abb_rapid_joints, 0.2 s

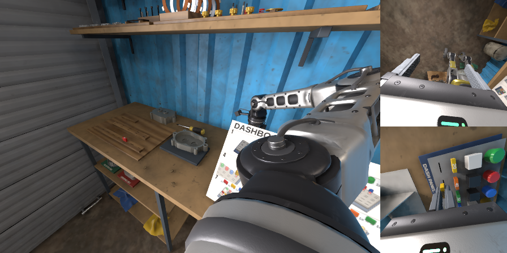R joints 66 120 -97 86 -75 64 -36, 125 -664 85, 0 0 -100, -2 -100 0, 8. L joints -9 127 29 112 130 -90 35, 340 301 354, 0 0 -100, 0 -100 0, 110. Torso joints 462. Base. Head -58 32. Camera 87 -76 507, 45 -72 -53, -85 -53 0
T_ROB_R: MoveAbsJ [66.1,119.6,-96.6,86.3,-75.2,64.1,-36.2], vmax, fine, tool0;
T_ROB_R: g_MoveTo 7.9;
T_ROB_L: MoveAbsJ [-8.5,127.2,28.9,112.5,130.4,-90.2,35.1], vmax, fine, tool0;
T_ROB_L: g_MoveTo 110.0;
Set_torso [462.4];
Set_base [0.0,0.0,0.0];
Set_head [-58.0,32.0];

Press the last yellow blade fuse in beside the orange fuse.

T_ROB_R: MoveAbsJ [66.2,118.7,-98.1,85.5,-74.9,62.8,-36.5], vmax, fine, tool0;
T_ROB_R: g_MoveTo 0.0;
T_ROB_L: MoveAbsJ [-8.6,127.2,29.0,112.5,130.4,-90.2,35.1], vmax, fine, tool0;
Set_base [0.1,0.0,0.0];
Set_head [-57.9,32.0];
